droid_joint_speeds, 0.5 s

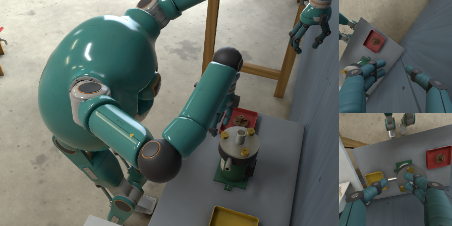R joints 118 64 -61 115 111 -102 1, 415 -122 272, 1 0 -100, 17 99 0, 35, tips 0 -26 145, 12 26 146, -12 26 147. L joints 142 54 -96 56 -64 104 64, 601 205 372, 2 2 -100, 84 54 2, 42, tips 0 30 145, 12 -29 147, -12 -29 147. Torso joints 402. Base. Camera 521 -858 1098, -22 65 -73, 94 34 1

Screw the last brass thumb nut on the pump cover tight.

[-0.12, 0.57, 0.16, 0.24, 0.16, -0.05, -0.58, 0.72, 0.000, 0.000, 0.000, 0.000, 0.000, 0.000, 0.000, 0.000, 0.000, 0.02, 0.00, 0.00, -0.01, 0.00, 0.01, -0.01, 0.67, 0.000, 0.000, 0.000, 0.000, 0.000, 0.000, 0.000, 0.000, 0.000, -0.005, 0.000, 0.000, 0.000]
